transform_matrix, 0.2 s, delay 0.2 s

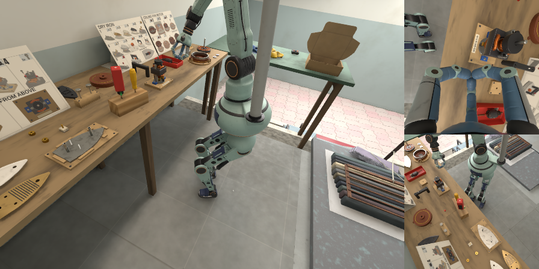R 300 -230 978, 32 28 -91, 78 -62 8, 3, tips 0 -10 132, 8 4 132, -8 4 132. Base. Camera 193 950 1412, -7 -75 -66, -99 0 10
matrix: 0.537 0.783 0.316 0.300 0.735 -0.617 0.280 -0.230 0.414 0.082 -0.907 0.978; gripper: 0.003; thumb: 0.000 -0.010 0.132; index: 0.008 0.004 0.132; middle: -0.008 0.004 0.132
base: 0.000 0.000 0.000

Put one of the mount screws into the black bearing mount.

matrix: 0.686 0.585 0.432 0.311 0.449 -0.808 0.381 -0.224 0.572 -0.068 -0.817 1.009; gripper: 0.000; thumb: 0.000 -0.007 0.130; index: 0.006 0.003 0.130; middle: -0.006 0.003 0.130
